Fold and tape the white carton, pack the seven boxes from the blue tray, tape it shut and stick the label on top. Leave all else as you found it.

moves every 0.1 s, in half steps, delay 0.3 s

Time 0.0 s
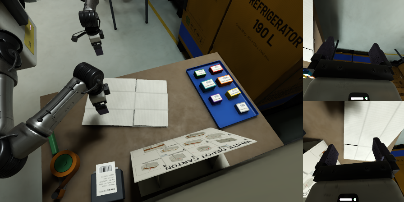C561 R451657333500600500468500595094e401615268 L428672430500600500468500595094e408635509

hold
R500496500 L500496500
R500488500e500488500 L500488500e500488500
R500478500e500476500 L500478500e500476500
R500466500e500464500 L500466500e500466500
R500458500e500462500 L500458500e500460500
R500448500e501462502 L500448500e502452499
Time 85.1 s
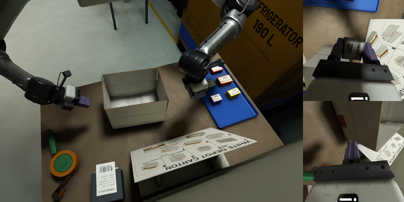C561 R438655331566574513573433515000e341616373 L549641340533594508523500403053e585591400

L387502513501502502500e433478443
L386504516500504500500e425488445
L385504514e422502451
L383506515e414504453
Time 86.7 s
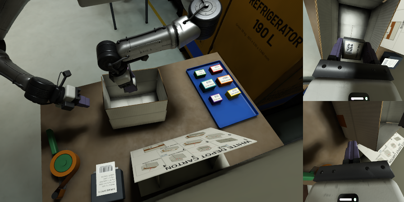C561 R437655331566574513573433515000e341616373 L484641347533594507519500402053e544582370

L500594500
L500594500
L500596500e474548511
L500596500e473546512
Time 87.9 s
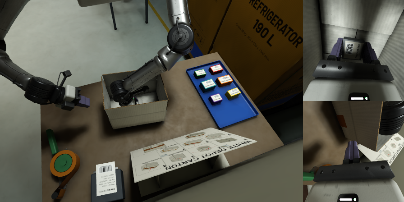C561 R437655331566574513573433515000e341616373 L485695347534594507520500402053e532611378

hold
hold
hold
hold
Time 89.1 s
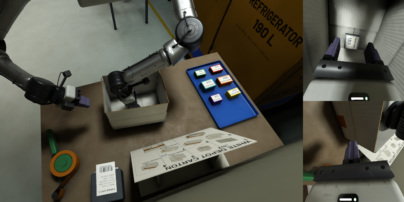C561 R438655331566574513573433515000e341616373 L485676347534594507520500402066e539601374

L508390502e525436491
L521396505e528428494
L546414509501496497500e544418501
L575436517e566430517
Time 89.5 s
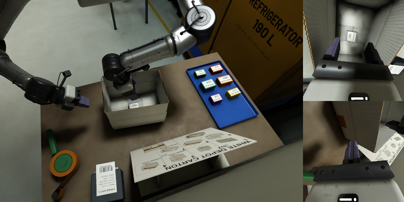C561 R438655331566574513573433515000e341616373 L485653347533594507520500402066e544589371

L595470521503496496500e581462532
L606496525503494496515e586484542
L606512525502494495500e585494548
L605512523e583492553
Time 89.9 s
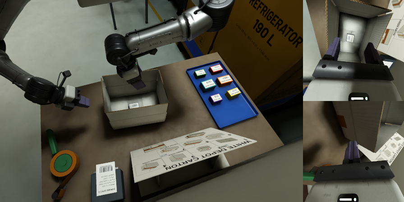C561 R437655331566574513573433515000e341616373 L494635349534594507522500402066e553574372

L605516523503496496500e578494556
L606516525503494496500
L605518527502496495500
L604522528500496496500
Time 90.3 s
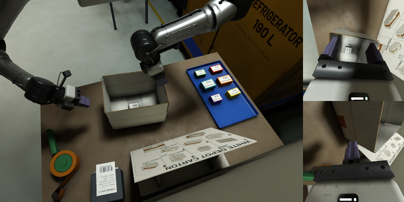C561 R437655331566574513573433515000e341616373 L516635354537593509525500403081e571571382

L601528532500496496500
L597534537503494496500
L593540538503496496500e546508564
L590544540501496497500e541508564
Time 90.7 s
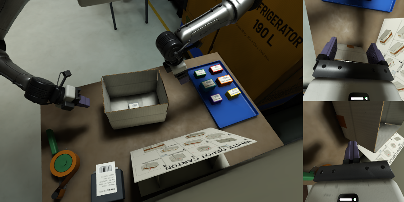C561 R438655331566574513573433515000e341616373 L535639359539592511528500404081e586571396

L589546543500496496500e540506567
L588548546500496496500
L587552544502496495500
L583556540503494496500
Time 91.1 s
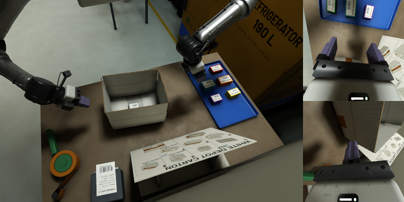C561 R438655331566574513573433515000e341616373 L558647368540590514531500405081e596572410

L571568535501494497500
L559582530500496496500
L538594520e493540499
L519594510e485544485
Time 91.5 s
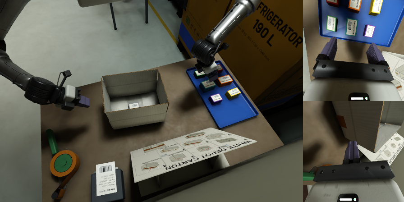C561 R438655331566574513573433515000e341616373 L576658377542589516535501406081e602576423

L505562502e488530486
L501524502
hold
L502498499
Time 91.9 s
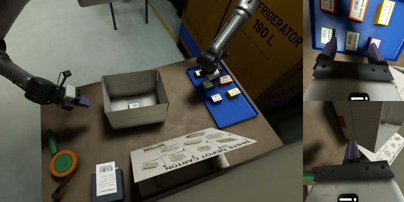C561 R438655331566574513573433515000e341616373 L585674382544588517536500407081e602584425

L499504498
L499532498
L500560500500498500500
L499560503
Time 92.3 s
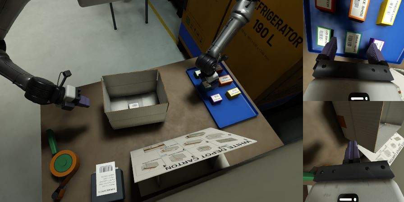C561 R438655331566574513573433515000e341616373 L585680382544588517536500407081e601585424

L498542501
L500520500
hold
hold
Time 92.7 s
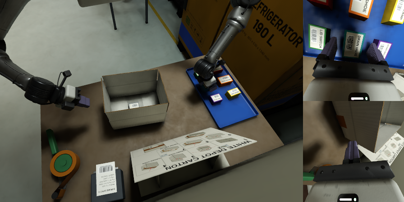C561 R437655331566574513573433515000e341616373 L585689382544588518537500407081e599591422

L500500500500500500460
L500500500500500500460
L500500500500500500460
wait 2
L500500500500500500465
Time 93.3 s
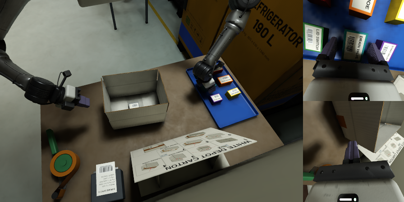C561 R438655331566574513573433515000e341616373 L585692382544588517537500407081e598593421

hold
hold
hold
hold
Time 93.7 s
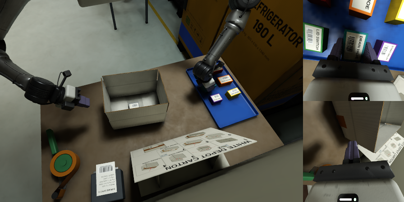C561 R438655331566574513573433515000e341616373 L585692382544588517537500407052e598593421

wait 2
L496454497
L490408494e523442513
L482386487500502500500
L470390482500504500500
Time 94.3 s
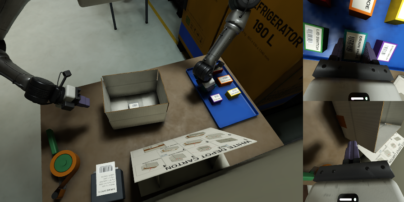C561 R438655331566574513573433515000e341616373 L585691382544588518537500407050e598593421

L453400475502504499500
L440408469502506499500
L432416462
L425422458500506500500
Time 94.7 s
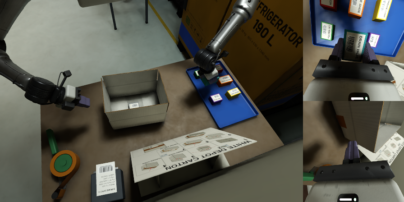C561 R438655331566574513573433515000e341616373 L580669379544588516535499406050e602581423

L418430458500506500500e468474436
L414436458501506502500e464472433
L410442460501504502500e455478429
L407450462500506500500e451484429
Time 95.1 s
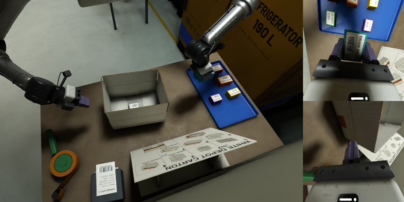C561 R438655331566574513573433515000e341616373 L566652371545588514531500405050e599575416

L400460463500506500500e442492427
L397470465500506500500e432494423
L393480466500506500500
L391490470500506500500
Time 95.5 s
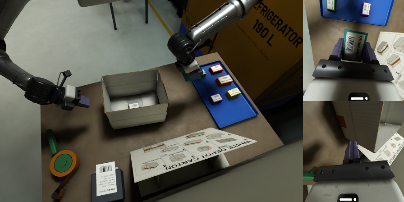C561 R438655331566574513573433515000e341616373 L547640363545588513527500404050e591570401

L388500474500506500500e409490428
L389504475e400486431
L391506475500504500500e403502443
L397508478e413516456
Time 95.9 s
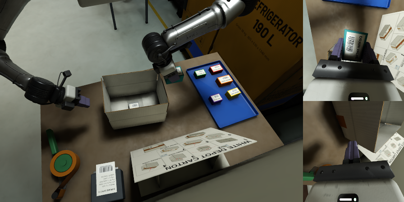C561 R438655331566574513573433515000e341616373 L524636356546588511523500403050e575570386

L433506486
L475502495
hold
hold
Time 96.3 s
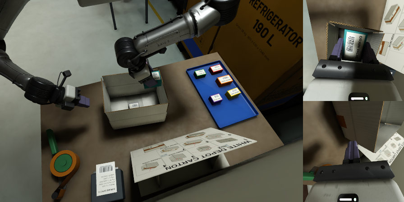C561 R437655331566574513573433515000e341616373 L502638351546588510521500402050e555570373

hold
hold
L501536488500502500500
L499574482
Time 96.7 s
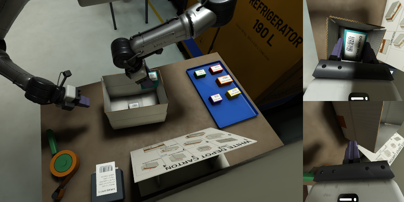C561 R438655331566574513573433515000e341616373 L501638351546588510521500402050e553571372

L498594488
L497594495
L499596498
L500596500e480556506
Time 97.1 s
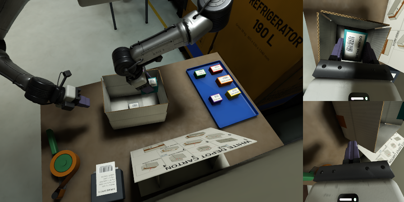C561 R438655331566574513573433515000e341616373 L501648348546588510520500402050e551575371

L501596502e475552504
L500594500
L500594500
L498590501
